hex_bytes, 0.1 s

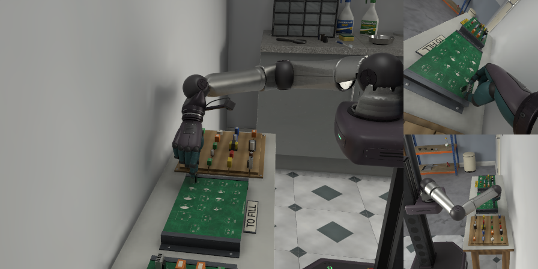R -24 541 1009, 0 100 -4, -18 -4 -98, 11, tips 15 30 124, 15 66 125, 7 45 63, -10 43 56, -22 42 51. Base. Camera 586, 0 39 92, 100 1 0

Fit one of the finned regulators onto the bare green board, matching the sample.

800800800800800800DA87FF7E38007FF81F801800800800800800800800800800800800800
